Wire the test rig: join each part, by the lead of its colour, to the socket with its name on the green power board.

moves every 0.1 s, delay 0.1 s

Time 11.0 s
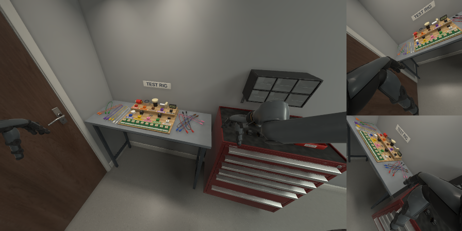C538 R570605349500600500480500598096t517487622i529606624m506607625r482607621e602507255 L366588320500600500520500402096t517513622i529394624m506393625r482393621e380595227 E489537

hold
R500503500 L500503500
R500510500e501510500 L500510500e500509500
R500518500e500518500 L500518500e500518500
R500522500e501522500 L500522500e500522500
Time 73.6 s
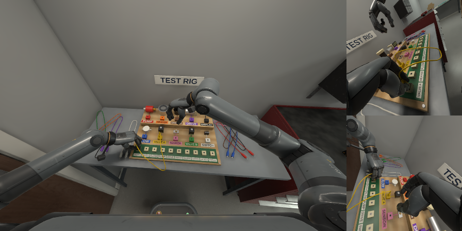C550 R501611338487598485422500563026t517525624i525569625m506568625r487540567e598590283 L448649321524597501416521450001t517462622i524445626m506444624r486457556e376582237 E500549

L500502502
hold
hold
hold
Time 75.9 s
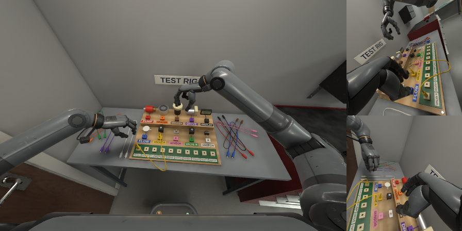C550 R511597348479596480424497565036t517520624i526574625m506573625r487540567e600584284 L444622326524597501415521451022t517472623i525434624m506434624r487460567e372569237 E500549

R509479506498502501500 L469484517500510501500
R509480506498502501500 L461497517501514503500
R508483504498502500500 L460513508501515505500e503506514
R506484502498502500500 L464525498501515508500
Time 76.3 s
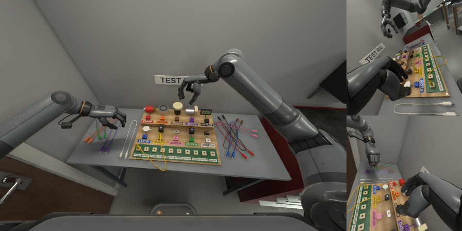C550 R515588351477595478426497567036t517520624i526574625m506573625r487540567e601581286 L430617332522598498408520467022t517472623i525434624m506434624r487460567e373571242 E500549

R506485501 L473534486502515510500
R506486501499501501500 L485539478503515510500
R505489500499501500500 L497539473503514509500
R503492500499501500500 L505536473502513508500
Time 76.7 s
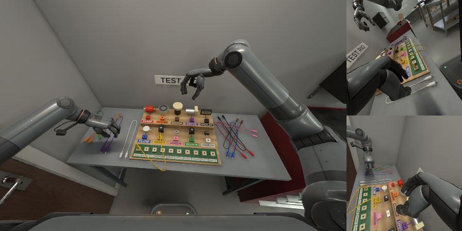C550 R517582351476594477427498568036t517520624i526574625m506573625r487540567e602578287 L419632326508600498401508489022t517472623i525434624m506434624r487460567e374573243 E500549

R502494500 L507527479501510506500
R502495500499501500500 L506517486501506503500
R501496500 L504507493501503501500
hold
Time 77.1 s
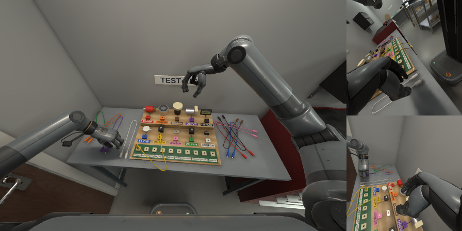C550 R518579351476594476428499570036t517520624i526574625m506573625r487540567e602576287 L421642318501600499400501502022t517472623i525434624m506434624r487460567e374575240 E500549

R500500500 L500500500
hold
L500501500t500498500i500502500m500502500
L501505497t500496499r500500499
L503511494t500499500r500500499
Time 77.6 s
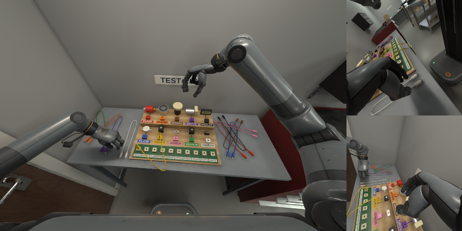C550 R518579351476594476428499570036t517520624i526574625m506573625r487540567e602576287 L422643318501600500400501502020t517471623i525435624m506435624r487460567e374575239 E500549

L505519491500500501500t500495499i500503499m500502499
L506524490t501488497i500506498m500505498r500500497e502506498
L505524492t499500500i500501500m500501500r500500501
L503521496500500500500t500496499i500502500m500502500r500500499
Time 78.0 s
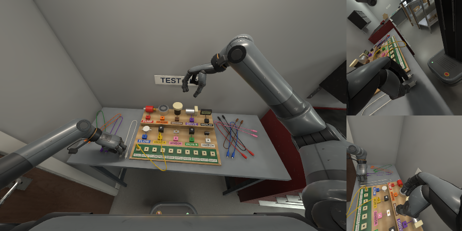C550 R518579351476594476428499569036t517520624i526574625m506573625r487540567e602576288 L424652314500600499400500502008t518463622i525440623m506438623r487460565e375577238 E500549

L501516498t499508502i500496501m500497501r500500502
L500510499m500498501
L500506500
L500504500
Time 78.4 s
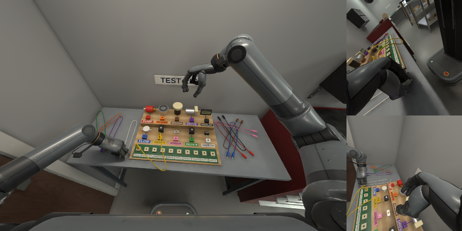C550 R518579351476594476428499569036t517520624i526574625m506573625r487540567e602576287 L424658313500600499400500502016t517469623i525436624m506437624r487460566e376581238 E500549

hold
Lm500498501
hold
hold
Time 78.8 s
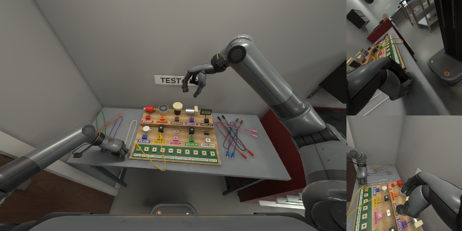C550 R518579351476594476428499569036t517520624i526574625m506573625r487540567e602576288 L424658313500600500400500502018t516471623i525436624m506437624r487460567e376581238 E500549

Lm500497501
L500503500499500501500m500497502
L500500500m500497502
L500498500m500497502
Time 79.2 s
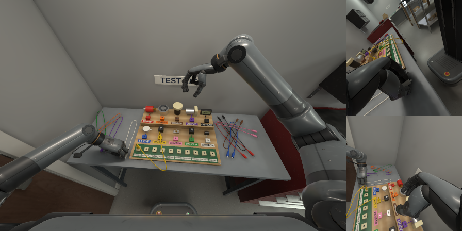C550 R518579351476594476428499569036t517520624i526574625m506573625r487540567e602576288 L424658313500600500400500503018t516471623i525436624m506437624r487460567e376581238 E500549

L500499502
L500500504
L500500501
L500501496m500500499
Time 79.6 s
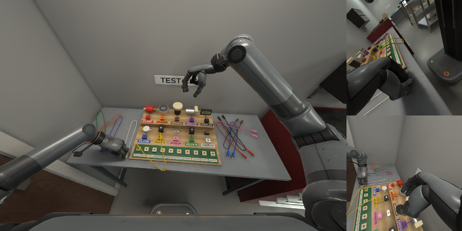C550 R518579351476594476428499569036t517520624i526574625m506573625r487540567e602576287 L424658314500600499400500502019t516471623i525436624m506434626r487460567e376581239 E500549

L500501494m500501499
L500501494m500501499
L500502497
L500502501
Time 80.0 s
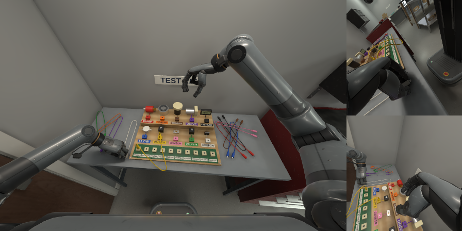C550 R518579351476594476428499569036t517520624i526574625m506573625r487540567e602576288 L424658312500600499400500502019t516471623i525436624m506436624r487460567e376581238 E500549

L500503503
L500503503
hold
Lm500498501
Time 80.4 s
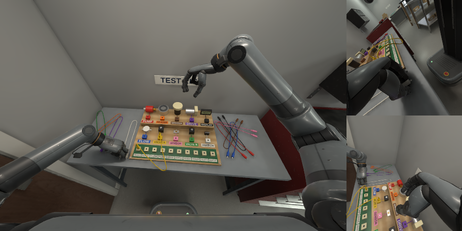C550 R518579351476594476428499569036t517520624i526574625m506573625r487540567e602576288 L424658313500600499400500503018t516471623i525436624m506438624r487460567e376581238 E500549

hold
Lm500497501
R500500500
Lt500498500i500501500m500501501
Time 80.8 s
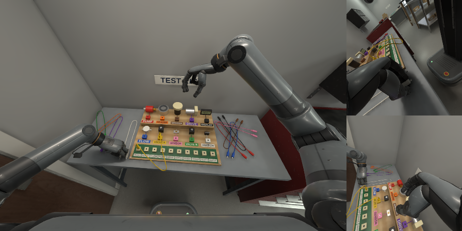C550 R518579351476594476428499569036t517520624i526574625m506573625r487540567e602576288 L424658313500600499400500503018t516471623i525436624m506437624r487460567e376581238 E500549

Lt500495500i500504500m500503500
Lm500504500
Lt500496500i500504500m500504500
Lt501500500i500504500m500499501
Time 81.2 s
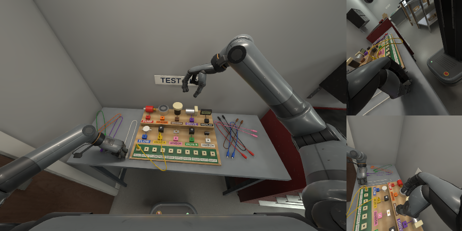C550 R518579351476594476428499569036t517520624i526574625m506573625r487540567e602576287 L424658313500600499400500502011t516467624i525439624m506441624r487460567e376581238 E500549

Lt500501500i500504500
Lt500499500i500501500m500500501
Lt501493498i500501499m500503499r500500499
Lt501487497i500503499m500505498r500500497
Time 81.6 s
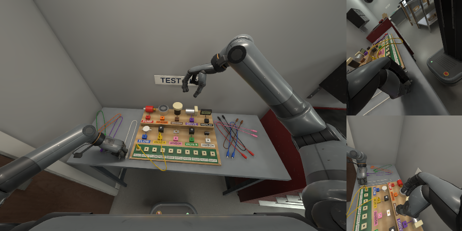C550 R518579351476594476428499569036t517520624i526574625m506573625r487540567e602576288 L424658313500600499400500503010t517468624i525441625m506441625r487460567e376581238 E500549

Lt502484495i500506498m500507497
Lt501486496r500500497
L500502500i499507498m500507497r500500497
Lr500500497
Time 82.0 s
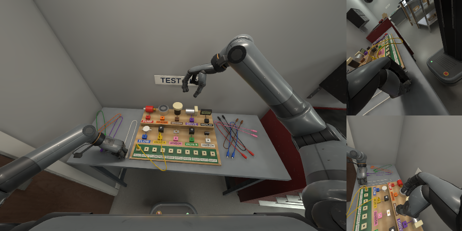C550 R518579351476594476428499569036t517520624i526574625m506573625r487540567e602576287 L424658313500600499400500503007t517465623i525441624m506442624r487460563e376581238 E500549

L500501500r500500497
hold
Lr500499497
hold
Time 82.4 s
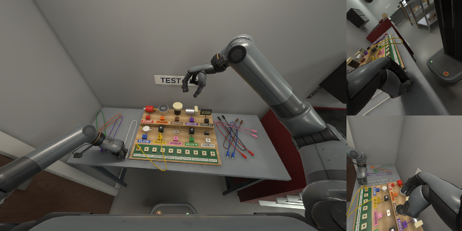C550 R518579351476594476428499569036t517520624i526574625m506573625r487540567e602576287 L424658313500600499400500503007t516465623i525442625m506442624r487459560e376581238 E500549

hold
Lr500499498
L500500501
L500498501
L500495502499499500500
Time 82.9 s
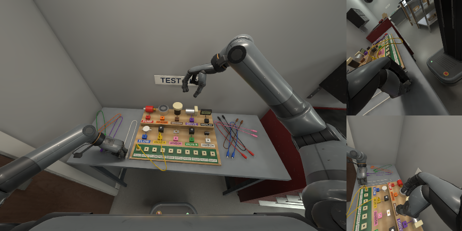C550 R518579351476594476428499569036t517520624i526574625m506573625r487540567e602576288 L424658313500600499400500503007t516465623i525442625m506442624r487458557e376581238 E500549

L500491503498498499500
L499488503497497499500
L498485504496497499500
L499482505496496499500
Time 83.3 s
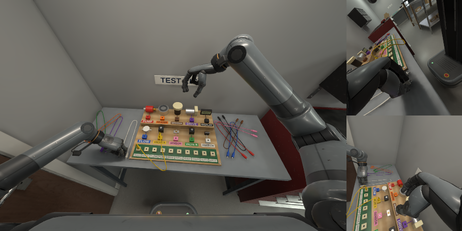C550 R518579351476594476428499569036t517520624i526574625m506573625r487540567e602576287 L424655314501600496400501500007t516465623i525442625m506442624r486458556e376580239 E500549

L499479506495495498500
L499475507494494497500
L498472509493493497500
L498469509492493497500
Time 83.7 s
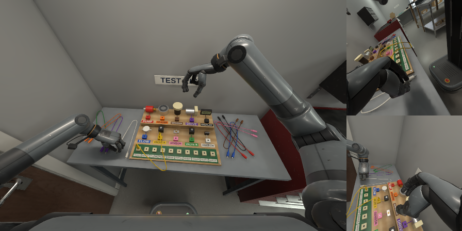C550 R518579351476594476428499569036t517520624i526574625m506573625r487540567e602576287 L424646316504599489400503492007t516465623i525442625m506442624r486458556e375578241 E500549

L498465510491492497500
L498462511490492496500
L498459512490491496500
L497456513490490495500e499488513
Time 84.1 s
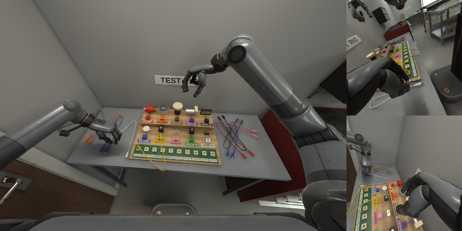C550 R518579351476594476428499569036t517520624i526574625m506573625r487540567e602576287 L423630320511597477402506480007t516465623i525442625m506442624r486458556e374574245 E500549

L497453513489490494500e499487513
L497451514488490494500e500488514
L497450514488490494500
L497450514489490494500
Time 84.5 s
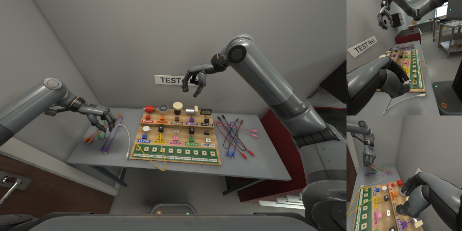C550 R518579351476594476428499569036t517520624i526574625m506573625r487540567e602576288 L422610326523590464407510464007t516465623i525442625m506442624r486458556e374569250 E500549

L497450514490489494500
L498449513490489493500
L498448513490490493500
L498449513491491494500e502486512
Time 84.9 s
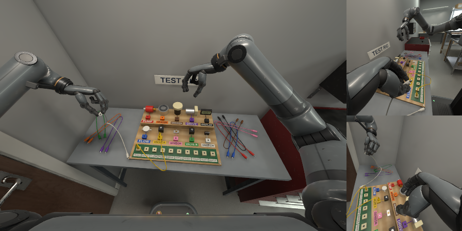C550 R518579351476594476428499570036t517520624i526574625m506573625r487540567e602576287 L422590331536582456414511450007t516465623i525442625m506442624r486458556e374564255 E500549

L498450512492491494500e502485511
L498449511492490494500e502487509
L499448510493490494500e502485509
L500448508494491495500
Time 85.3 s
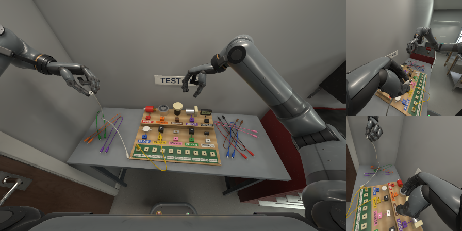C550 R518579351476594476428499570036t517520624i526574625m506573625r487540567e602576287 L421564336552571452425511435007t516465623i525442625m506442624r486458556e375559261 E500549

L501448508494491495500
L502448507494491495500
L503448506495491496500
L504448504496491497500
